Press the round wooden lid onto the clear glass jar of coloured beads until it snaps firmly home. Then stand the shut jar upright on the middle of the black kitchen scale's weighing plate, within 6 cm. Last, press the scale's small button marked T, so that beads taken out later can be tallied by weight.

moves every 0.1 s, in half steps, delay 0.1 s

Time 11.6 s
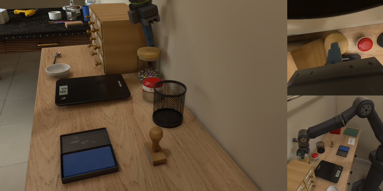C530 R508563442524597511541500409000

hold
R500512500
R500524500
R500522500
R500514500
R500514500
R500520500
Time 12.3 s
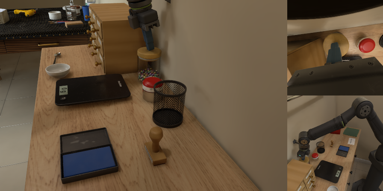C530 R508566442524597511541500409000

R500526500
R500530500
hold
R500530500
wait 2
R498502499
R497480498499500502540
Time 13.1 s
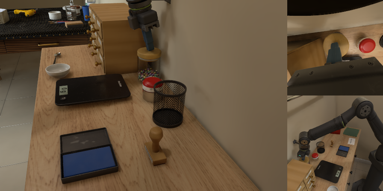C530 R508567442524596511541500409000

R497476498500500500540
R498488499500500500540
R500498500500500500540
R500498500500500500540
R500498500500500500540
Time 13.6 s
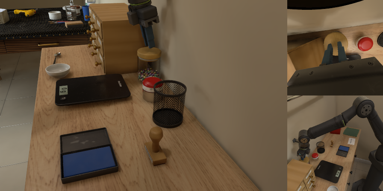C530 R508563442523597510541500409027

R500500500500500500540
R500500500500500500536
R500500500
hold
R500502500
R500512500
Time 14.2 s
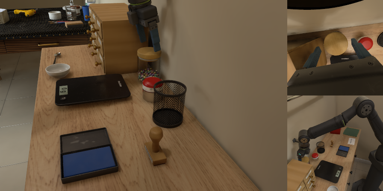C530 R508563442523597510541500409092

R500522500
R500526500
R500524500
R500516500
R500506500
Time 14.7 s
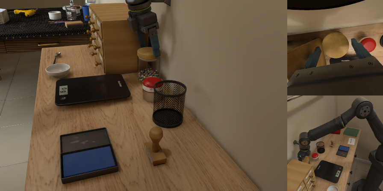C530 R508569442523597510541500409092

hold
R500500500500500500494
hold
hold
R500500500500500500494
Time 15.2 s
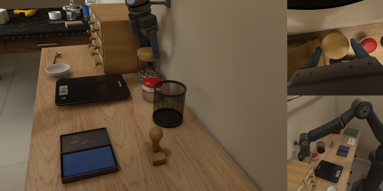C530 R508569442523597510541500409086

hold
R500500500500500500494
hold
R500500500500500500494
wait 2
R500486500
R500472500
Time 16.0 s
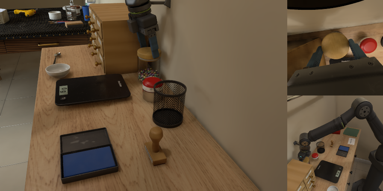C530 R508569442523597510541500409079

R500466500
R500472500
R500480500
hold
hold
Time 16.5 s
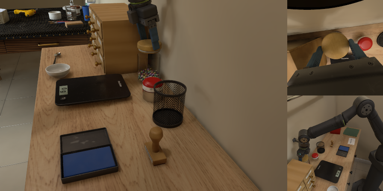C530 R508562442523597510541500409079

hold
R500514500500500500490
R500526500
R500526500
R500518500
R500516500
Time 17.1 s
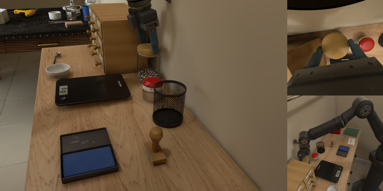C530 R508566442523597510541500409078

R500516500500500500514
R500510500
hold
hold
hold
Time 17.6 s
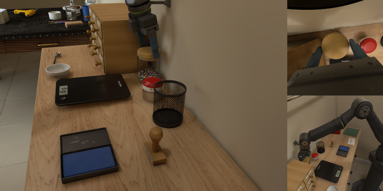C530 R508569442523597510541500409092

hold
R500496500
R505474504
R508454506
R505466504
